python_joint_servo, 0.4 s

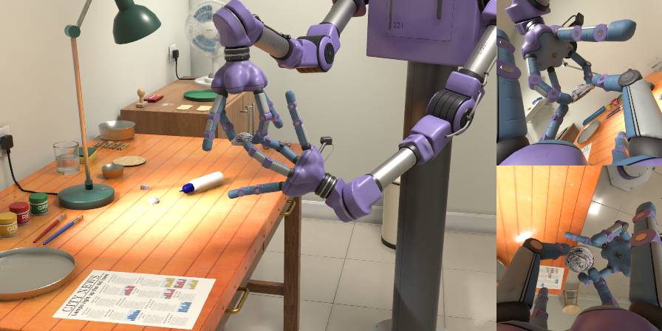R joints 57 -12 55 57 -145 -22, 740 -96 253, 0 10 -100, 0 100 10, 58, tips 0 -38 179, 131 0 170, 0 39 178, -122 0 174. L joints 30 -10 40 147 -83 -15, 727 -72 236, 42 -77 48, -87 -50 -4, 74, tips 0 47 179, 144 0 160, 0 -47 179, -143 0 160. Camera 1915 990 681, -70 -64 -30, -67 74 -1
right.servo_j([0.999, -0.217, 0.954, 0.989, -2.535, -0.382])
right.gripper.move(0.058)
right.move_thumb(0.000, -0.038, 0.179)
right.move_index(0.131, 0.000, 0.170)
right.move_middle(0.000, 0.039, 0.178)
right.move_ring(-0.122, 0.000, 0.174)
left.servo_j([0.532, -0.179, 0.693, 2.560, -1.455, -0.269])
left.gripper.move(0.074)
left.move_thumb(0.000, 0.047, 0.179)
left.move_index(0.144, 0.000, 0.160)
left.move_middle(0.000, -0.047, 0.179)
left.move_ring(-0.143, 0.000, 0.160)

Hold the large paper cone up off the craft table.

right.gripper.move(0.043)
right.move_thumb(0.000, -0.033, 0.177)
right.move_index(0.133, 0.000, 0.168)
right.move_middle(0.000, 0.033, 0.176)
left.servo_j([0.596, -0.197, 0.589, 2.572, -1.456, -0.318])
left.move_index(0.146, 0.000, 0.157)
left.move_ring(-0.146, 0.000, 0.157)
